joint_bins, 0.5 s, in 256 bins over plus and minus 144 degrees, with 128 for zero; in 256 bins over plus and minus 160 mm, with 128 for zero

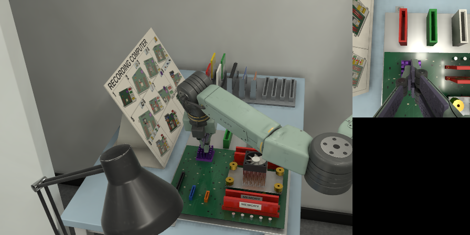R joints -64 86 84 100 75 84 54, 725 36 69, 0 -38 -93, -100 -1 1, 0. Torso joints 621. Base. Camera 509 1024 809, 24 -81 -54, -97 -25 -5

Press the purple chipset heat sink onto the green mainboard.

128 127 129 127 129 127 129 0 127 128 128 128
